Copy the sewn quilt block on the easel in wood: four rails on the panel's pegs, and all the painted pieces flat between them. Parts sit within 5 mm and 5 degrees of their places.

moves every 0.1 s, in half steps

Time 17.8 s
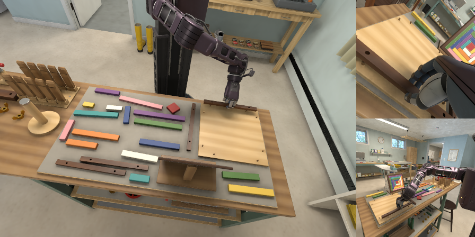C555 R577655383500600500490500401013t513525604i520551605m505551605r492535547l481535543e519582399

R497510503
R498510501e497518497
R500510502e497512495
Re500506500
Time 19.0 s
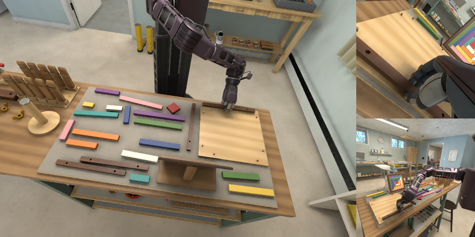C555 R577659383500600500490500401013t513525604i520550605m505551605r492535547l481535543e519585399

R500504502
R500504502
hold
hold
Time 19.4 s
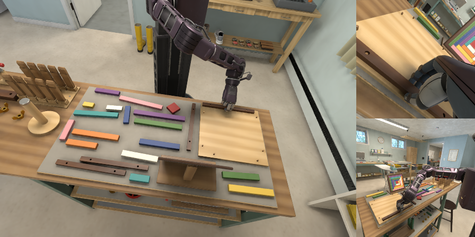C555 R577660383500600500490500401014t513524604i520551605m505551605r492535547l481535543e519586399

hold
Rt501510497i499495498m500495498
Rt500501500i500499500m500499500
Rt500498500i500502500m500502500
Rt500496500i500504500m500504500
Rt500494500i500508500m500508500r500500501l500500501
Ri500508500r500499503l500499503
Rt500498500i500505500l501498505
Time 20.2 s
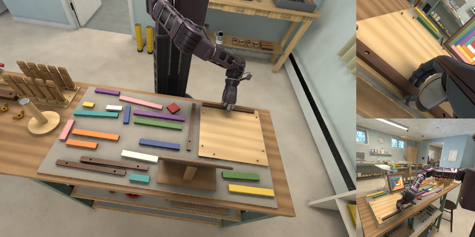C555 R577660383500600500490500401026t513519604i520557605m505557605r492535548l481535544e519586399

Ri499503500r500499506l500499503
R501494502t500501500l501498503
R501480502l501499502
R501466502r500500502l500500501
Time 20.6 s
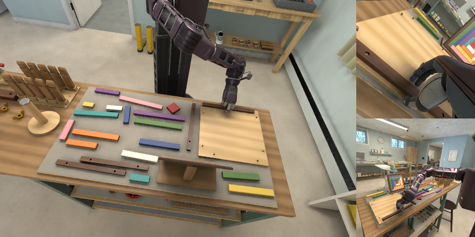C555 R577659383500600500490500401028t513519604i520560605m505559605r492534554l482533548e519585399

R500458500l500500502e496466499
R486460497i500499500e490454498
R462470488e477442494
R430482476e455434489
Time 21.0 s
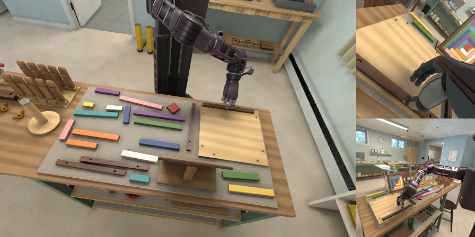C555 R574652382500600500490500400028t513519604i519559605m505559605r492534555l482533550e516577398

R398484464e425442479
R380484460e399456475
R372486458e382468477
R374490459e382476485
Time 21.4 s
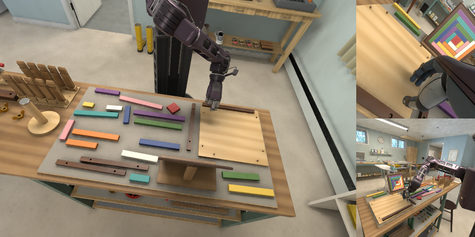C555 R552649374500600500490500400028t513519604i519559605m505559605r492534555l482533550e498567394

R374492459e377492490
R376494459
R376496459
R376496459e364522518
